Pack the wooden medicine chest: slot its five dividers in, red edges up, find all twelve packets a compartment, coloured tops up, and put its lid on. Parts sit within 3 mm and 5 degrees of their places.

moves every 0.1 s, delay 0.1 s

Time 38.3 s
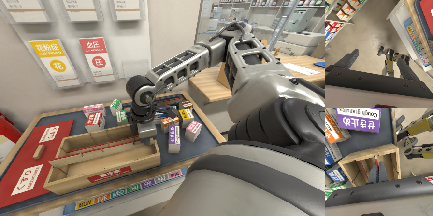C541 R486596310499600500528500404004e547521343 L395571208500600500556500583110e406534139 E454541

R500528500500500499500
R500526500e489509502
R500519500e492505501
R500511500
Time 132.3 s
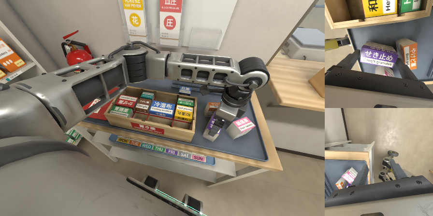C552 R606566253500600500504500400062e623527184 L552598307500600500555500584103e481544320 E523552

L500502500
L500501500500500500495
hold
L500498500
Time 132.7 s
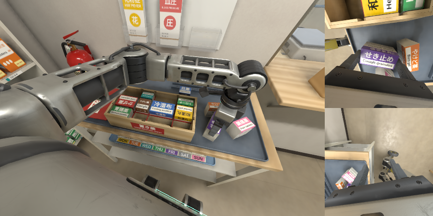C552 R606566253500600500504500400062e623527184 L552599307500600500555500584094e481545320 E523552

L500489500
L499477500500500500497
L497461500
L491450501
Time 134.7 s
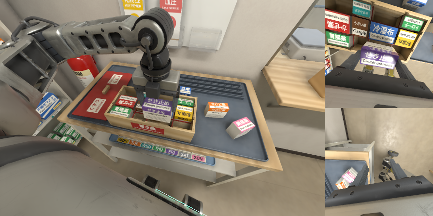C552 R606566253500600500504500400062e623527184 L497576309500600500597500477093e428534325 E523552

hold
hold
hold
L502500499
L503501498500501500500
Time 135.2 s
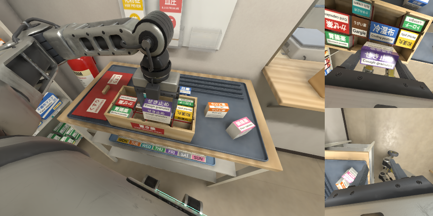C552 R606566253500600500504500400062e623527184 L497577309500600500597500477093e428534325 E523552

L502505499
L500511500
L499517499
L499522498
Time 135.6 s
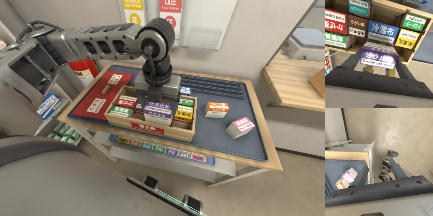C552 R606566253500600500504500400062e623527184 L498580309500600500597500476093e428536325 E523552

L500531499
L500538500
L500532500
L500520500
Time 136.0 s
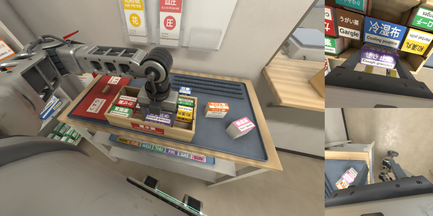C552 R605566253500600500504500400062e623527184 L497594308500600500597500476093e427542324 E523552

L500509500
hold
hold
L500501500500500499511
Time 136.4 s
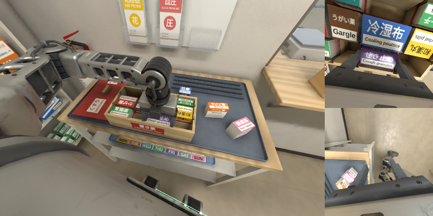C552 R606566253500600500504500400062e623527185 L497598308500600500597500476093e427544323 E523552

hold
hold
hold
L500494500
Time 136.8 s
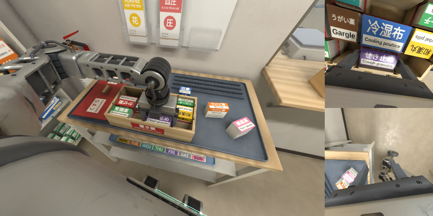C552 R606566253500600500504500400062e623527184 L497598308501600500597499476104e426545323 E523552

L500483500
L499475507
L497473520
L494479537501500500500
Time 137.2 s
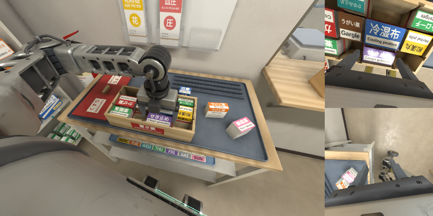C552 R605566253500600500504500400062e623527185 L497590311501600500597499476104e426542323 E523552

L491490553503500500500
L490498563504500499503e487491496
L489500566505500499500
L489500567506500499500
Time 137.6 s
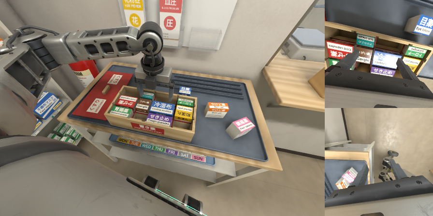C552 R606567253500600500504500400062e623528184 L493587334502600504597499476107e421537322 E523552

L489501567506500499500
L490500567506500499500
L490500567506500499500
L490500567506500499500
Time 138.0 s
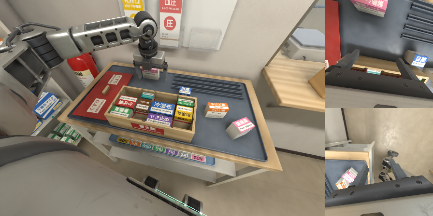C552 R605567253500600500504500400062e623528184 L488587366503599513597500476107e424536323 E523552

L490500566505500499500
L491501560504500499500
L492503550504500499500
L495506534
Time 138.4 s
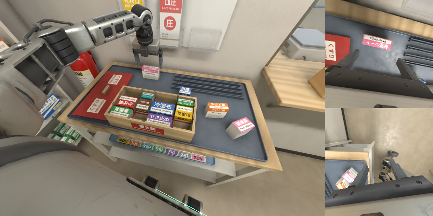C552 R605567253501600500504500400062e623527184 L484587389505598517597500476107e431536326 E523552

L499509516
L501509505
L500506501
L500503500
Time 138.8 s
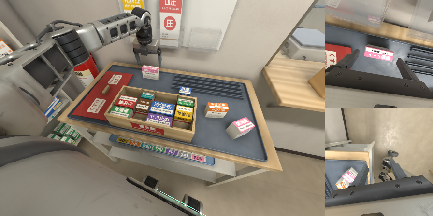C552 R606567253500600500504500400062e623528184 L483590396505598519597500476107e438536327 E523552

hold
hold
L502506500
L503512500501500500500
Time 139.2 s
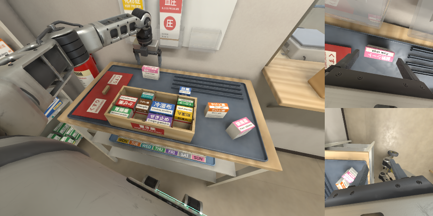C552 R606567253500600500504500400062e623527184 L483591396505598519597500476107e437537327 E523552

L502515500
L501514500500500500495
L501510500
L500506500500500500493
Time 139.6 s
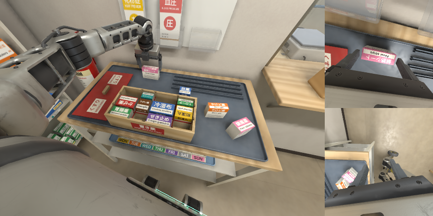C552 R606567253500600500504500400062e623527184 L484597396505598520597500476102e438539327 E523552

L500502500500500500493
L500500500500500500493
hold
L500498501
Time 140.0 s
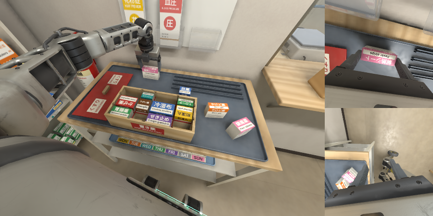C552 R605567253500600500504500400062e623527184 L484598396505598520597500476094e439540327 E523552

L500489501
L500477499500500500497
L501461496
L503450491
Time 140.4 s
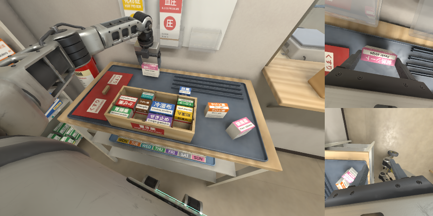C552 R605567253500600500504500400062e623527184 L484591395505598520597500476093e438538327 E523552

L507451477
L512461462
L517478449
L520492441
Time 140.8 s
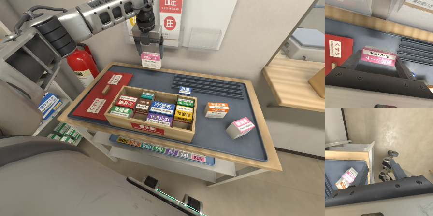C552 R606567253500600500504500400062e623527184 L488572384505598520597500476093e432530326 E523552

L520499437
L520501436
L521502436
L521502438
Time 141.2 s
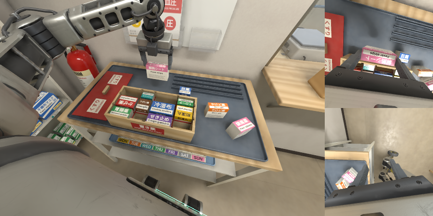C552 R606567253500600500504500400062e623527184 L496571357505598521597500476093e426530325 E523552

L518504446
L514506458
L508509476
L503510491
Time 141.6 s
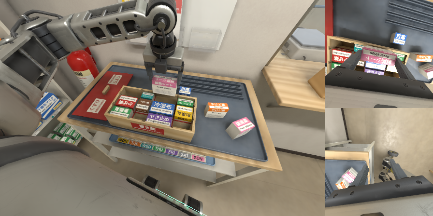C552 R605567253500600500504500400062e623527184 L503573336505598520597500476093e429531326 E523552

L501508498
L501504500499500500500
hold
L500500500
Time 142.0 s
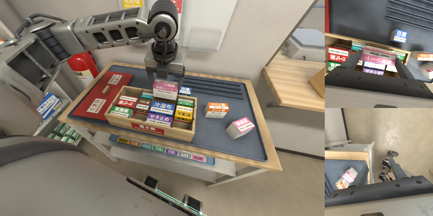C552 R605567253500600500504500400062e623527184 L504575335505598519597500477093e430533326 E523552

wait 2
L500506499501499500500
L500513498
L500519499501500500500
L500522501
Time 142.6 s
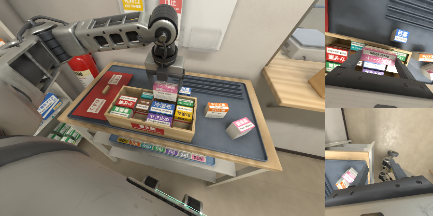C552 R606567253500600500504500400062e623527184 L504579335504598520597500477093e430535325 E523552

L500527501
L500530500
L500525500
L500515500
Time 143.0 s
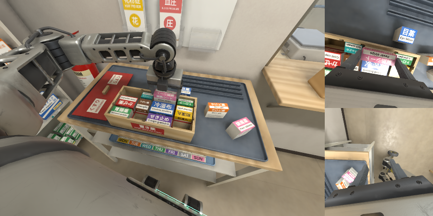C552 R606567253500600500504500400062e623527184 L504589335504598521597501477093e429539325 E523552

L500507499
hold
hold
L500500500500500500500
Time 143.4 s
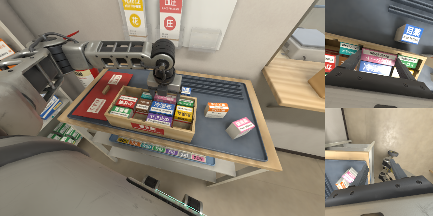C552 R606567253500600500504500400062e623527184 L504593335505598521597500477093e429541324 E523552

L500501500500500500511
hold
hold
hold
L501499500
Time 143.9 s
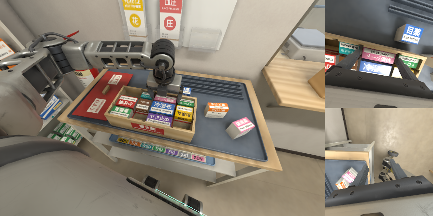C552 R606567253500600500504500400062e623527184 L504593335505598521597500477104e429541324 E523552

L502492501
L506484504499500500482
L517483511496500501500
L529487519493500502480
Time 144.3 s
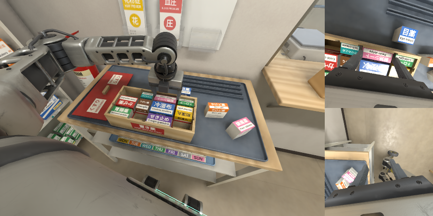C552 R606567253500600500504500400062e623528184 L506589336505598519597500477086e430540325 E523552

L538493524490500502500
L541499526488500503500
L534503522490500502500
L524506515494500501500
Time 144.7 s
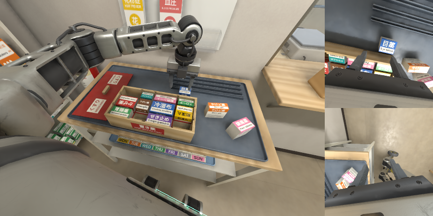C552 R605567253501600500504500400062e623527184 L522587346500600504597500477067e448538328 E523552

L512508509
L504508504
L501507501
L500504500
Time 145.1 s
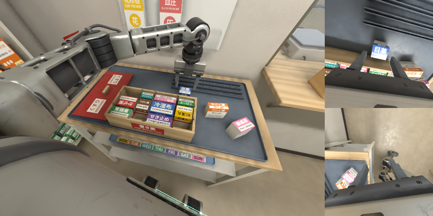C552 R605567253501600500504500400062e623527184 L526590350500600500597500477067e457538328 E523552

hold
hold
L501506501
L503512501
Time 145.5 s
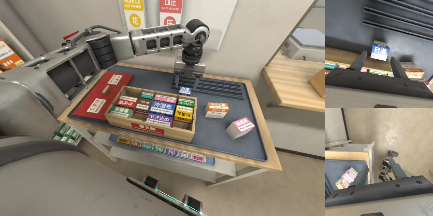C552 R606567253500600500504500400062e623527184 L526591350500600501597500477067e458539328 E523552

L503515500
L501514500499500500493
L500510500
L500505500500500500493
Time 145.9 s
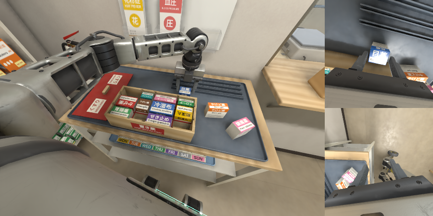C552 R606567253500600500504500400062e623527184 L527597350500600499597500477060e459542327 E523552

hold
L500500500500500500495
hold
L500498500
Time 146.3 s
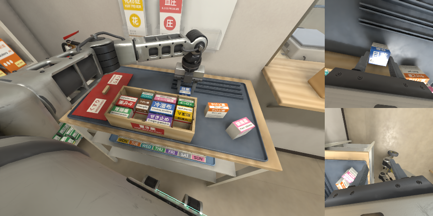C552 R606567253500600500504500400062e623527184 L527598350500600500597500477052e459542327 E523552

L500490500
L499478500500500500497
L498462499
L494451495
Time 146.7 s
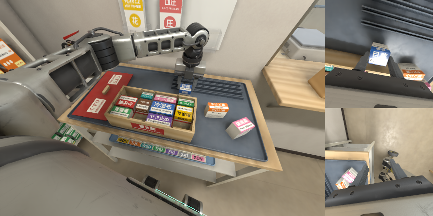C552 R606567253500600500504500400062e623527184 L527588350500600500597500477051e458538328 E523552

L482452486
L469461477
L457477470500500500500
L451490465
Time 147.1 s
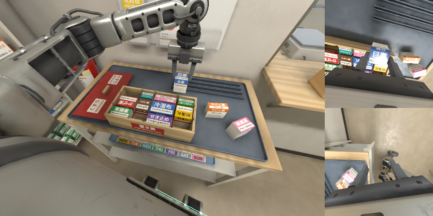C552 R605567253500600500504500400062e623527184 L515572341500600500597500477051e445531328 E523552

L448498462
L447501461
L447502461
L449502462e448498478
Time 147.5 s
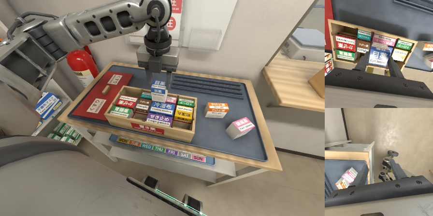C552 R606567253500600500504500400062e623528184 L495571326501600501597500477051e427532325 E523552

L457503468e458497478
L468506475e466497480
L482508486e480501487
L493509495
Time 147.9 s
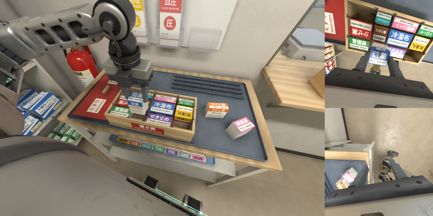C552 R606567253501600500504500400062e623528184 L478574314501600500597500477051e407532315 E523552

L499508499
L501504500
L500502500
hold
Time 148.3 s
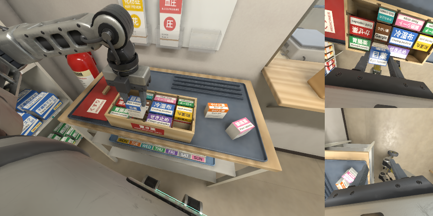C552 R606567253500600500504500400062e623528184 L478576314500600500597500477051e407533314 E523552

L500500500
hold
L500500500
L500505500
L499511499
L499517498501500500500
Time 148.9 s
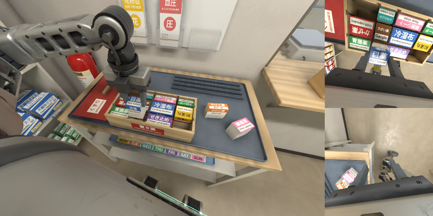C552 R606567253500600500504500400062e623528184 L478577314500600500597500477051e407533314 E523552

L499522498
L500529499
L500532500
L500526500
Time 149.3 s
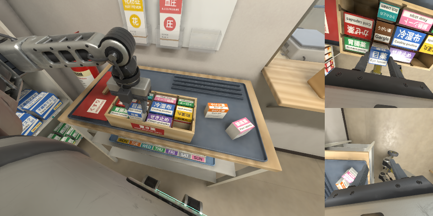C552 R606567253500600500504500400062e623528184 L478586313500600501597500477051e406537313 E523552

L500516500
L500507500
L500502500
hold
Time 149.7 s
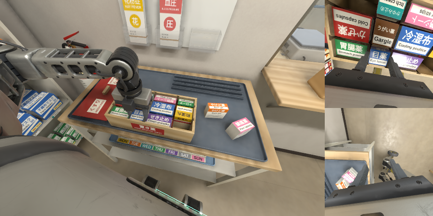C552 R606567253500600500504500400062e623528184 L478594313500600501597500477051e405540312 E523552

hold
hold
L500500500500500500511
hold
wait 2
